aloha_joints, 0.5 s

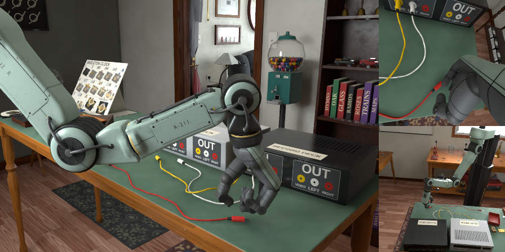R joints 4 30 85 5 -106 -16, 637 -11 35, -45 -8 -89, 86 23 -46, 8, tips 22 37 128, 23 76 131, 8 52 89, -13 48 80. Torso joints 640. Base. Camera 567 -685 405, -4 97 -26, 100 4 -1
[0.071, 0.523, 1.479, 0.091, -1.850, -0.282, 0.07, 0.022, 0.037, 0.128, 0.023, 0.076, 0.131, 0.008, 0.052, 0.089, -0.013, 0.048, 0.080, 0.640, 0.000, 0.000, 0.000]

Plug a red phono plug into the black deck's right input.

[0.010, 0.488, 1.552, -0.137, -1.875, 0.205, 0.07, 0.022, 0.037, 0.128, 0.023, 0.076, 0.131, 0.008, 0.052, 0.089, -0.013, 0.048, 0.080, 0.640, 0.000, 0.000, 0.000]
